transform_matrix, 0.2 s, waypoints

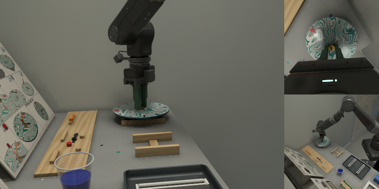R 623 -224 47, 0 0 -100, -3 -100 0, 22. Camera 183 490 275, 51 -83 -23, -86 -51 -3
matrix: 0.999 -0.033 0.005 0.623 -0.033 -0.999 0.001 -0.224 0.005 -0.001 -1.000 0.047; gripper: 0.022

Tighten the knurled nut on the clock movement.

matrix: 1.000 -0.030 0.004 0.622 -0.030 -1.000 0.000 -0.225 0.004 0.000 -1.000 0.047; gripper: 0.034
